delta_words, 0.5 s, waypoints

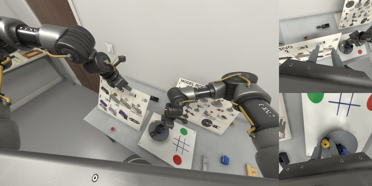R 182 641 248, 1 100 0, -16 0 -99, 25. L -67 371 360, 41 86 29, 58 0 -82, 40. Base. Head 5 50. Camera 726, 0 77 64, 100 0 0

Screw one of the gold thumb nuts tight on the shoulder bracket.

R right 1 tipaway 1 cw 24 close 25 L right 0 B500500500
